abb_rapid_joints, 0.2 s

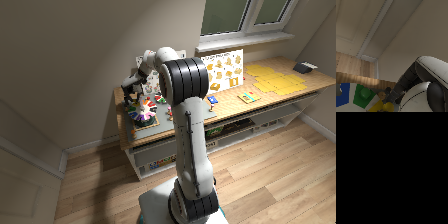R joints 9 23 89 22 67 -103, 680 35 140, 0 0 -100, 56 83 0, 7, tips 21 45 176, 23 83 178, 9 64 89, -14 61 79, -31 59 72. Torso joints 400. Camera 14 121 688, 62 -31 -72, -44 -90 0
MoveAbsJ [9.0,23.0,89.3,22.1,67.4,-102.8], vmax, fine, tool0;
g_MoveTo 6.9;
Set_thumb [21.4,45.3,176.2];
Set_index [22.6,83.4,177.9];
Set_middle [9.3,63.5,89.2];
Set_ring [-14.1,61.2,79.4];
Set_little [-31.0,59.0,72.3];
Set_torso [400.5];

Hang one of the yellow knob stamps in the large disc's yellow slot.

MoveAbsJ [9.5,21.4,92.1,22.8,66.7,-104.0], vmax, fine, tool0;
g_MoveTo 0.0;
Set_thumb [23.3,60.3,171.9];
Set_index [24.9,69.2,173.1];
Set_middle [9.2,63.5,89.0];
Set_ring [-14.3,61.6,79.1];
Set_little [-30.4,58.7,72.3];
